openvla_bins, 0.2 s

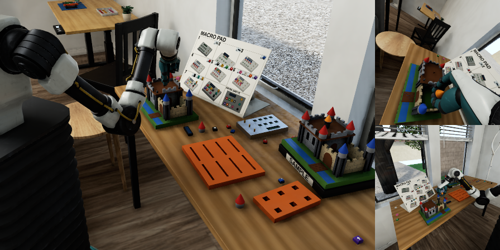R -87 -173 1399, -4 85 52, -1 -52 85, 9, tips 15 33 124, 23 57 126, 6 58 125, -10 43 56, -22 42 51. Base. Camera 728, 0 -87 -50

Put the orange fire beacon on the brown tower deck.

123 110 160 129 140 136 0 129 128 128 128 128 128 128 128 128 128 128 128 128 128 128 128 128 128
